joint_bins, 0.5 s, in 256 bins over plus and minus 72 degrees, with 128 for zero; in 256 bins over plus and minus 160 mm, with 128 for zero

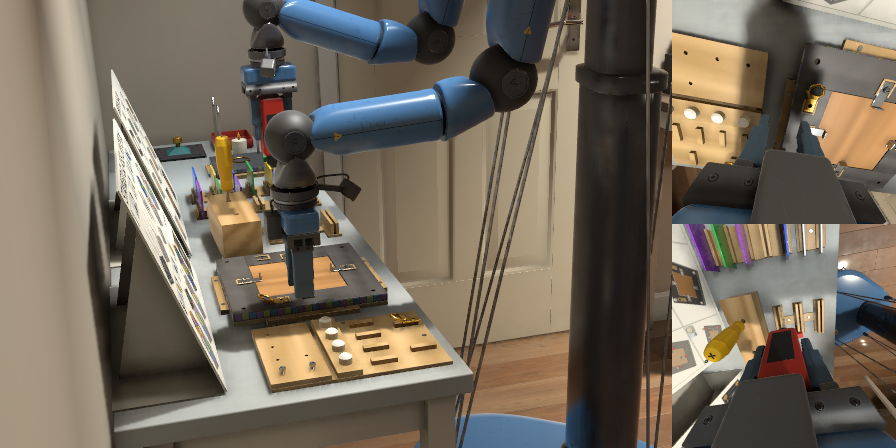R joints -8 9 102 0 -110 89, 478 -158 200, 0 0 -100, -99 -16 0, 46. L joints 5 5 81 0 -86 3, 464 247 60, 0 0 -100, 13 -99 0, 40. Torso joints 815. Base. Camera 525 1508 585, -9 -94 -33, -99 11 -5

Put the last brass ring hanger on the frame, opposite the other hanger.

128 128 128 128 128 128 99 151 101 156 128 127 105 107 128 128 128 128
